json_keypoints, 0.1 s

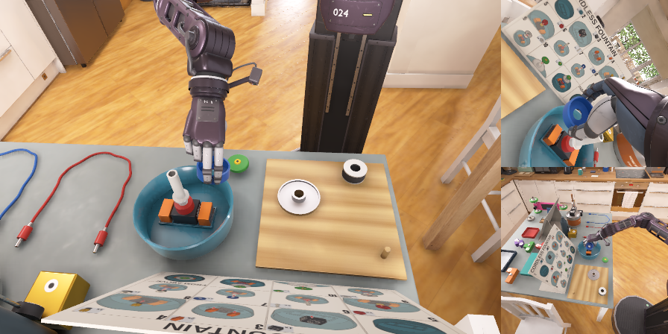R 618 -168 1024, 22 -8 -97, 92 35 18, 51, tips 12 6 104, 20 70 105, 5 70 105, -8 35 48, -18 35 43. Base. Camera 922 28 1433, -60 -25 -76, -32 95 -6
{"arm": {"points": [590.7, -158.4, 1140.4, 584.8, -180.0, 1017.2, 650.4, -155.1, 1030.4], "thumb": [12.5, 5.9, 104.5], "index": [20.2, 69.6, 105.5], "middle": [5.0, 70.0, 105.0], "ring": [-8.3, 35.0, 47.7], "little": [-18.4, 34.7, 43.1]}, "base": [0.0, 0.0, 0.000]}

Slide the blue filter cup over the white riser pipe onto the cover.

{"arm": {"points": [598.0, -203.5, 1156.2, 604.9, -224.0, 1034.8, 656.6, -204.0, 1047.6], "thumb": [13.7, 25.1, 102.4], "index": [19.1, 58.1, 104.4], "middle": [5.0, 61.7, 104.0], "ring": [-8.4, 35.2, 47.5], "little": [-18.2, 34.7, 43.0]}, "base": [-0.1, -0.1, 0.000]}
